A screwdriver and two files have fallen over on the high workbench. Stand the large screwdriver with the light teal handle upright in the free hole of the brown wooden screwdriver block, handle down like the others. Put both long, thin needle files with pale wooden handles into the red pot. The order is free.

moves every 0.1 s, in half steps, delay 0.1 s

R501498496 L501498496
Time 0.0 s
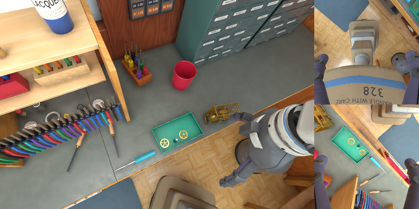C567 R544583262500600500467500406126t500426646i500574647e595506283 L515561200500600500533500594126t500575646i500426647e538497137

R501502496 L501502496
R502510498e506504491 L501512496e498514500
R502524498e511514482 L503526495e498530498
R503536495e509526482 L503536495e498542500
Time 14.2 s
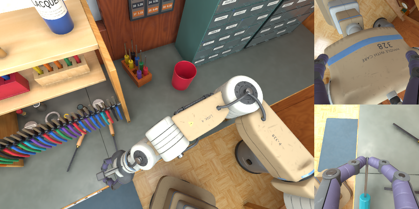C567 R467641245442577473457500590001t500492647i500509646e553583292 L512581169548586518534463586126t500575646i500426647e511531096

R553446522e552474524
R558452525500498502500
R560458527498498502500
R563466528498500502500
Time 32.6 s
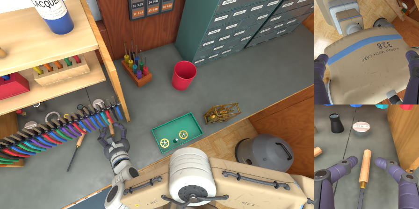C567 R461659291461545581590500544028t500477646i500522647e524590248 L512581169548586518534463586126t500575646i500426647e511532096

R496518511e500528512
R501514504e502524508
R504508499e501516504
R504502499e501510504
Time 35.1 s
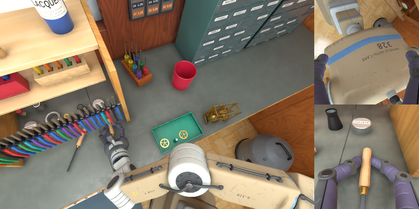C567 R459663293460544580590500544011t500486647i500513647e525596251 L512581169548586518534463586126t500575646i500426647e511532096

R540492484489508494500
R558488476482512491500
R568486472471514488500e508452527
R570486472462516485500e517438535
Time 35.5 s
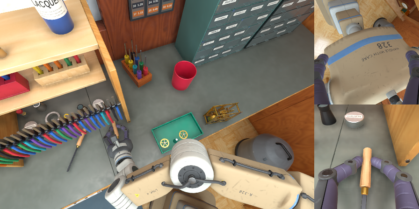C567 R466662290465551579592501540010t500486647i500514647e525592254 L512581169548586518534463586126t500575646i500426647e511532096

R564486475458514484500e522432536
R557490478456512482500e529438541
R551490481452512483500e531448545
R547492482450512484500e537460550
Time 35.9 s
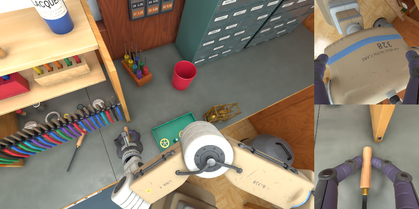C567 R479661284478574563595501531010t500487647i500514647e530579262 L512581169548586518534463586126t500575646i500426647e511531096

R542492485450510484500e538466547
R540494486450508486500e538478547
R536496487453508487500
R534496489453508487500
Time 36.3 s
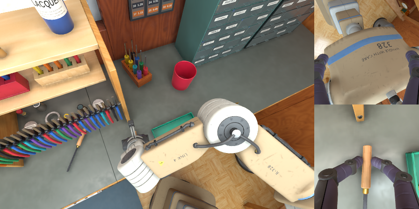C567 R488661280491593534597501524010t500487647i500514647e539571273 L512581169548586518534463586126t500575646i500426647e511532096

R532494496453506489500
R529492500460506492500
R524482518476502495500
R515470532
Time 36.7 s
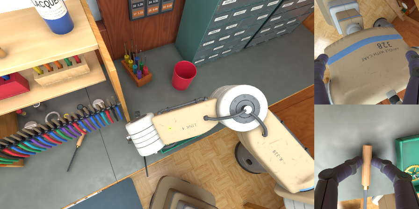C567 R494660279499600503598501519010t500487647i500514647e546573282 L512581169548586518534463586126t500575646i500426647e511532096

R510462541502498500500
R508464539506498501500
R505474525506498501500
R503484514
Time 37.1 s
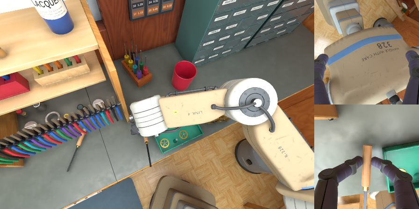C567 R496654286499600501598500520010t500487647i500514647e549570284 L512581169548586518534463586126t500575646i500426647e511532096

hold
R502496500502500500500
hold
hold
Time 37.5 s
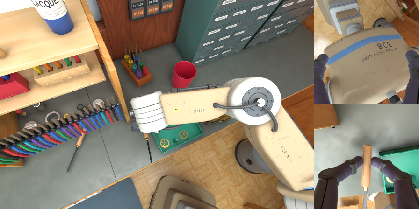C567 R496653289499600503598500521010t500487647i500514647e550569284 L512581169548586518534463586126t500575646i500426647e511532096

hold
hold
R503498493
hold
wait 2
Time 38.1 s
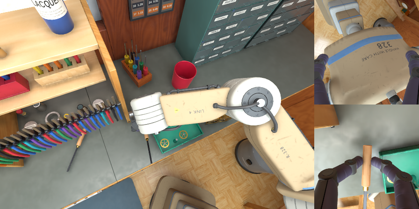C567 R496653288499600503598500521010t500487647i500514647e550569284 L512581169548586518534463586126t500575646i500426647e511532096

R502496498
R502494502502500502500
R509490514509500506500
R515484532517500511500
R521474555526500515500
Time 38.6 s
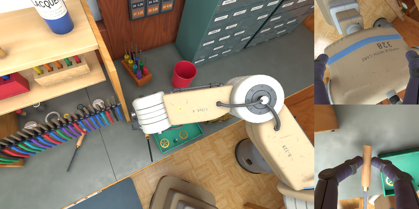C567 R497652291497600507598502521010t500487647i500514647e551568285 L512581169548586518534463586126t500575646i500426647e511532096

R528464576534498516500t500504498i500492497
R531454583539492510500
R531448583542486504500e534474507
R529444584547482501500e529472502
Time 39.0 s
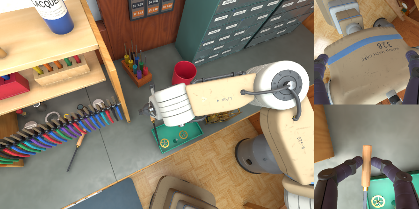C567 R503644308487594531596505526010t500486646i500513647e561564290 L512581169548586518534463586126t500575646i500426647e511532096

R529444582546480497500e525478501
R531446582548482494500e523484502
R531446583547484492500
R531444583547484492500
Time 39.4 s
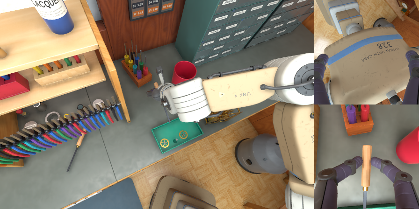C567 R509633327483579559592491538010t500486646i500513647e569559291 L512581169548586518534463586126t500575646i500426647e511532096

R531444583549486490500
R530446586549486490500
R530446586549488488500
R529446584549490488500
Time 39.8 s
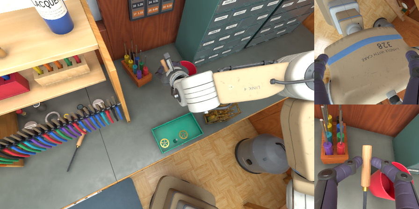C567 R515621346480557580586471542010t500486646i500513647e575559293 L512581169548586518534463586126t500575646i500426647e511532096

R528450578547492489500
R523460565537494490500
R520468549529496492500
R511478524518498496500e517524513
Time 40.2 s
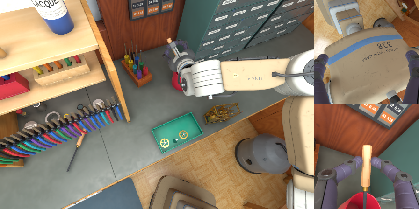C567 R520612362480534592581453535010t500486646i500513647e582564298 L512581169548586518534463586126t500575646i500426647e511532096

R506488509510498498500e510520510
hold
hold
hold
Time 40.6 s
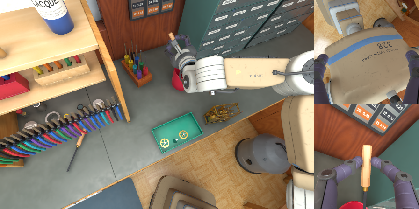C567 R521610365479528594580449533010t500486646i500513647e585568300 L512581169548586518534463586126t500575646i500426647e511532096

hold
R503500495500500502500
R505504493503500505500e499516506
R512518487509502513500e505536513
R519532484514502520500e509548516
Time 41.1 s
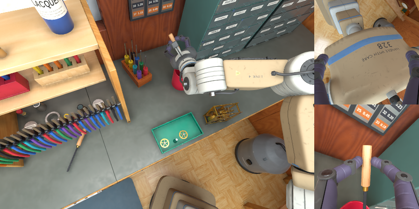C567 R521611364479526594581451532010t500486646i500513647e586569301 L512581169548586518534463586126t500575646i500426647e511532096

R525540481519500525500e509554516
R528544478522500526500e507560513
R528548476520500527500e505568513
R527548474519500525500e504568509
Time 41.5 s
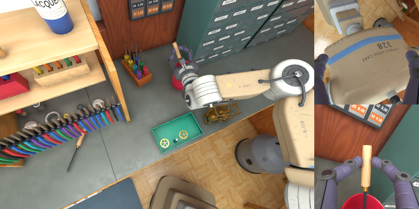C567 R526620361476509597589462526010t500486646i500513647e588580304 L512581169548586518534463586126t500575646i500426647e511531096

R524544477517500521500e499554504
R521540482516500517500e489534498
R510532488511500512500
R501522494
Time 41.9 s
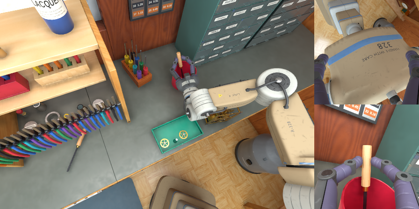C567 R531630358476495597594473521010t500486646i500513647e589592306 L512581169548586518534463586126t500575646i500426647e511531096

R497510496
R500502498
hold
hold
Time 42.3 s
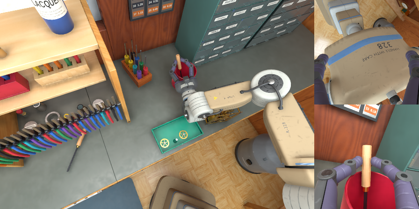C567 R530632358476494597594474521010t500486646i500513647e587593305 L512581169548586518534463586126t500575646i500426647e511532096

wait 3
R499494496
hold
hold
R501496496
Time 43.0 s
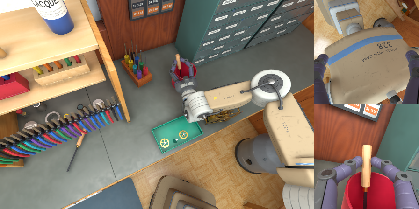C567 R530632358476494597594474521010t500486646i500513647e587593305 L512581169548586518534463586126t500575646i500426647e511532096

hold
Rt500503499i500494498
Rt500501500i500498500
Rt500499500i500501500
Rt500497500i500503500
Rt500495500i500505500
Rt500495499i500505499
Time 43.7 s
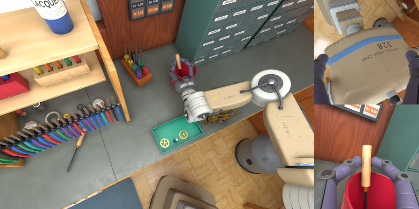C567 R530632358476494597594474521014t500484647i500515647e586593305 L512581169548586518534463586126t500575646i500426647e511532096

hold
Rt500499500
hold
hold
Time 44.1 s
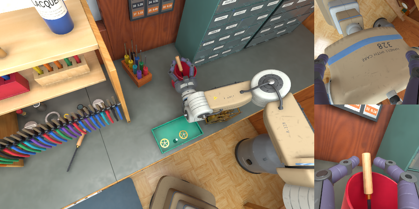C567 R530632358476494597594474521023t500480646i500519646e586593305 L512581169548586518534463586126t500575646i500426647e511532096

R503496493t500489500i500512500
R502494491
R503492485i500510500
R505486474i500504500
R504482460498498500500
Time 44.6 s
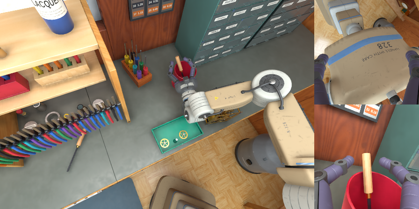C567 R530632357476494597594474521043t500470646i500530646e588594305 L512581169548586518534463586126t500575646i500426647e511532096

R500480449498496500500
R485488434496492501500
R466500423492488502500
R450510414490482502500
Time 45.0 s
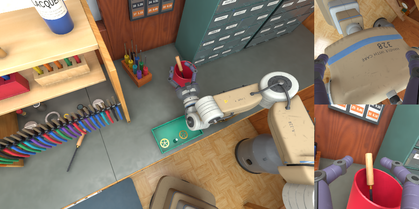C567 R529629347474496596594474524045t500469646i500531646e595597306 L512581169548586518534463586126t500575646i500426647e511532096

R441516410490478502500
R438520406491476504500
R436522407489474504500
R437520409491474504500e440510488
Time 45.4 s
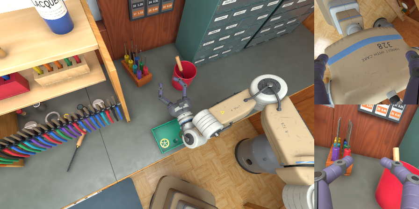C567 R516633329460503592589478539045t500469646i500531646e588600305 L512581169548586518534463586126t500575646i500426647e511532096

R437520409493476504500e431506483
R439520408493476506500e429510480
R437522409493474507500
R437522411495474507500
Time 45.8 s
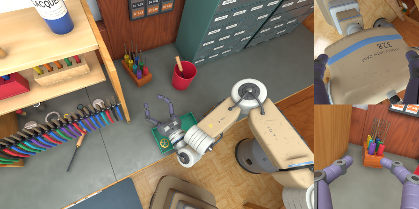C567 R502639310444507583581484556045t500469646i500531646e574603302 L512581169548586518534463586126t500575646i500426647e511531096

R437522409497476507500
R439522410497476507500
R435522411496476509500
R430516418493484506500
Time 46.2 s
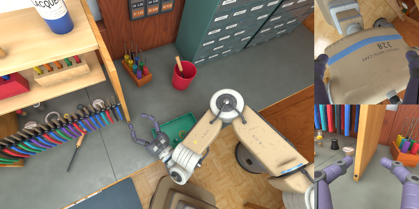C567 R487644291430505571571490570045t500469646i500531646e558606294 L512581169548586518534463586126t500575646i500426647e511531096

R423512422487492498500
R413504432482500491500
R404498438479508488500
R401494445478514484500
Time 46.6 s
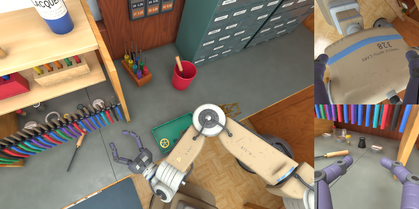C567 R470648275426511566566497575045t500469646i500531646e545611284 L512581169548586518534463586126t500575646i500426647e511531096

R400496449478518482500
R407502464478516484500
R419510484483512487500
R438520517491508494500
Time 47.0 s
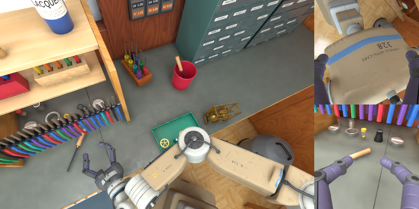C567 R449649265437530572575499566045t500469646i500531646e534618266 L512581169548586518534463586126t500575646i500426647e511531096

R457528541495504497500
R471526551e494492491
R482518542
R492512530
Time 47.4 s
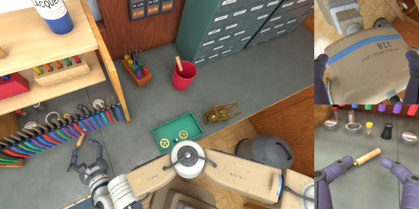C567 R438655270441535573578500563045t500469646i500531646e530615257 L512581169548586518534463586126t500575646i500426647e511531096

R499502515
hold
hold
hold
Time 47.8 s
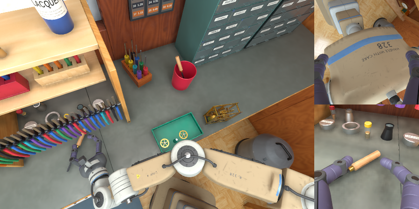C567 R437657274441535573578500563045t500469646i500531646e530615258 L512581169548586518534463586126t500575646i500426647e511531096

hold
hold
R505498503
R505498505
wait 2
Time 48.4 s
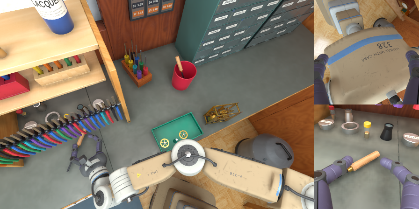C567 R437657275441535573578500563045t500469646i500531646e530615258 L512581169548586518534463586126t500575646i500426647e511531096

hold
R502498502
R501500504
R495508513
R486514523
R484516524
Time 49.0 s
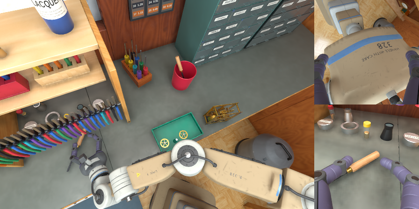C567 R436658276441535573578500563045t500469646i500531646e530615257 L512581169548586518534463586126t500575646i500426647e511531096

R488516521498500502500
R496516511
R503512504
R504506499
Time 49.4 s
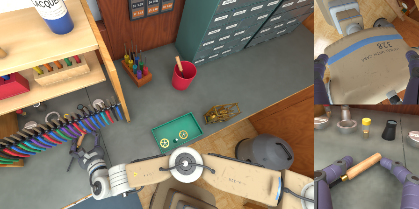C567 R433662281441535573578501563045t500469646i500531646e529616253 L512581169548586518534463586126t500575646i500426647e511531096

hold
R504500501
hold
hold
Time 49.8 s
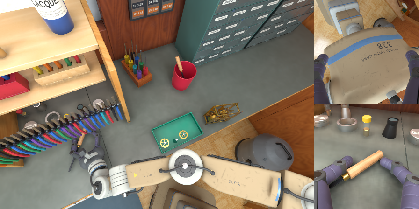C567 R433663281441535573578501563045t500469646i500531646e528617252 L512581169548586518534463586126t500575646i500426647e511531096

R508500500t500505499i500496500
R510498500
Rt500505500i500495500
Rt500504500i500495500
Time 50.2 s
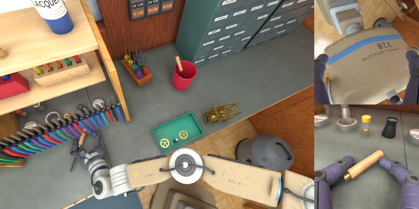C567 R433663281441535573578501563040t500472646i500529646e529616253 L512581169548586518534463586126t500575646i500426647e511531096

Rt500504500
Rt500505500i500495500
Rt500505500i500495500
Rt500505500i500495500
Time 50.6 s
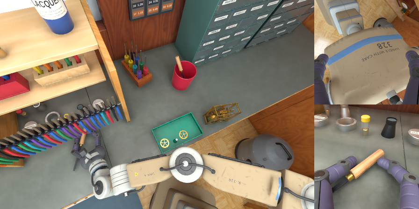C567 R433663281441535573578501563033t500476646i500526647e529616254 L512581169548586518534463586126t500575646i500426647e511531096

Rt500505500i500494500
Rt500505500i500494500
Rt500505500i500494499
Rt500505500i500493499
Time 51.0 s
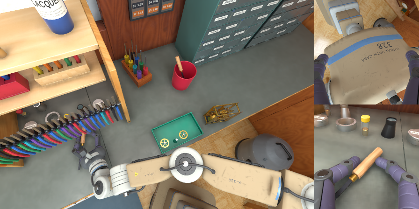C567 R433663281441535573578501563023t500482646i500522647e529616254 L512581169548586518534463586126t500575646i500426647e511531096

Rt500505500i500493499
R506500499t500505500
Rt500501500i500499500
R506500501t500504498i500495498
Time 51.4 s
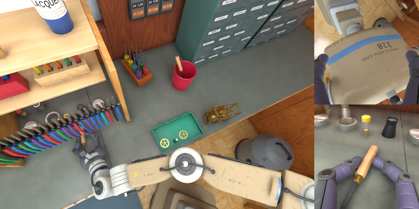C567 R433663280441535572578501563014t500485647i500517647e529616254 L512581169548586518534463586126t500575646i500426647e511531096

hold
Rt500506498i500494498
R506498501t500506498
R506496501
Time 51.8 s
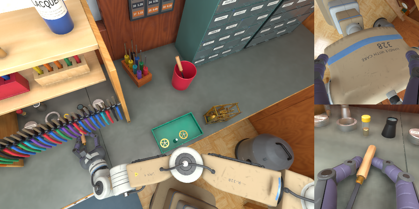C567 R433663280441535572578501563013t500486646i500515646e529617254 L512581169548586518534463586126t500575646i500426647e511531096

hold
Ri500494498
Rt500504499i500495499
hold
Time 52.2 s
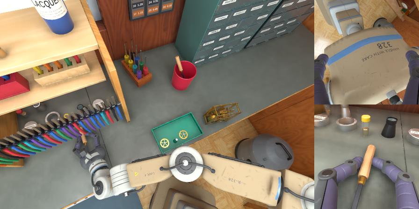C567 R433663281441535572578501563012t500487646i500515646e529616254 L512581169548586518534463586126t500575646i500426647e511531096

hold
R510496498500498498500
R518496496497496496500
R540494494492488491500
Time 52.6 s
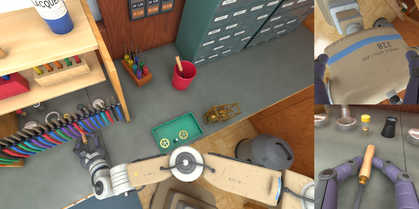C567 R434663280441536572577500563012t500488646i500516647e529616255 L512581169548586518534463586126t500575646i500426647e511531096

R563490489487478486500
R575488487482474481500
R575486487479472476500
R569488486478472470500e550534547
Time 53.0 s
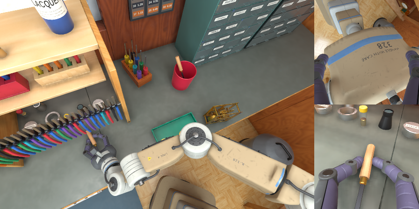C567 R445662278435547560568500573011t500488646i500516647e538616273 L512581169548586518534463586126t500575646i500426647e511531096

R565488487477474468500
R559490488477476466500i500493497
R554492487478476464500t500504498i500492497e491450516
R554494487479478459500e483398526
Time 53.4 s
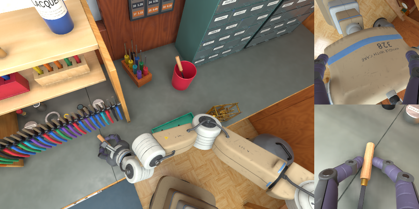C567 R458661275438568539553500585011t500488646i500516647e546622279 L512581169548586518534463586126t500575646i500426647e511532096

R553494491481482457500e484388522
R551494492481484457500e488400511
R549494490483482457500e485416497
R545494489483482457500e478422482 Le496504503
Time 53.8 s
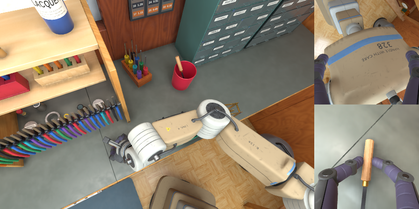C567 R468661272455587520539499592011t500488646i500515646e544602285 L512581169548586518534463586126t500575646i500426647e511531096

R542496487485482454500e471430467
R540494488487482456500e464436452
R539494490489484457500e459448439
R534488495491486465500e463458440
